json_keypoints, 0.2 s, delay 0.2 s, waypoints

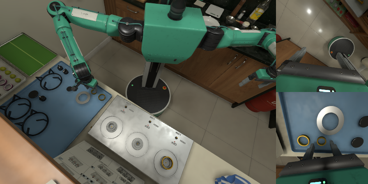R 327 -476 58, 0 -1 -100, -31 -95 1, 54. L 312 504 245, 0 0 -100, 0 -100 0, 110. Base. Camera 726 -186 833, -46 4 -89, -6 100 7
{"right": {"points": [327.6, -474.4, 177.6, 338.9, -440.3, 57.3, 316.0, -510.7, 57.9]}, "left": {"points": [312.3, 503.7, 365.3, 312.1, 438.8, 245.2, 312.0, 568.8, 245.3]}, "base": [0.0, 0.0, 0.000]}

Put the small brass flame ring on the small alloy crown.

{"right": {"points": [324.5, -470.6, 144.3, 335.6, -436.6, 24.0, 312.7, -507.0, 24.7]}, "left": {"points": [312.1, 504.0, 365.1, 312.0, 439.1, 245.1, 312.0, 569.1, 245.2]}, "base": [0.7, 0.4, 0.000]}
